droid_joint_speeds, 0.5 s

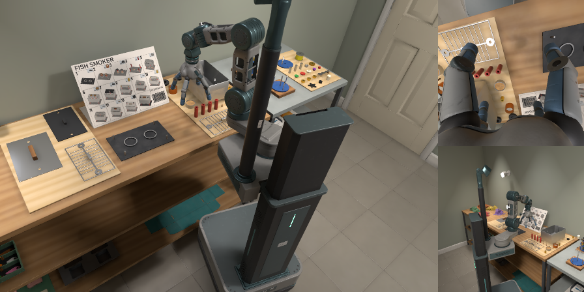R joints -29 -1 -3 124 0 59 -19, 453 221 190, 0 0 -100, 65 76 0, 160, tips 0 -93 158, 93 0 158, 0 93 158, -93 0 158. Torso joints 593. Base. Camera -776 632 1063, 66 -32 -68, -36 -93 9

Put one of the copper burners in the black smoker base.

[0.00, 0.00, -0.01, 0.00, 0.00, 0.00, 0.00, 0.00, 0.000, 0.000, 0.000, 0.000, 0.000, 0.000, 0.000, 0.000, 0.000, 0.000, 0.000, 0.000, 0.000, 0.105, 0.012, 0.469]
